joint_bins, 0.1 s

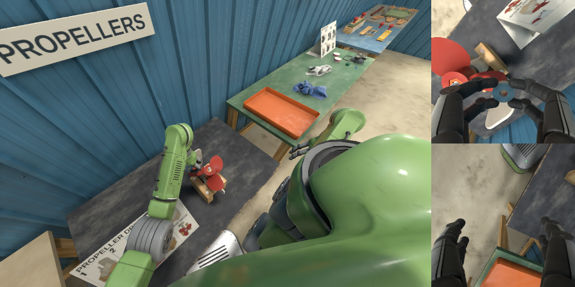R joints 66 -17 78 58 105 165 -9, 247 -565 338, 0 0 -100, 67 74 0, 126, tips 18 -74 147, 18 74 147, -18 74 147, -18 -74 147. L joints -34 -5 60 59 116 152 37, 444 -44 292, 0 1 -100, 40 92 1, 15, tips 18 16 130, 18 -15 131, -18 -14 130, -18 15 131. Torso joints 821. Base. Camera 100 -32 939, 54 -24 -81, -40 -92 0

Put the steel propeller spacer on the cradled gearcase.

128 128 128 128 128 128 128 255 128 128 128 128 128 128 128 128 128 128 128 128 120 139 118 128 130 126 141 1 128 128 128 128 128 128 128 128 128 128 128 128 128 128 128 128
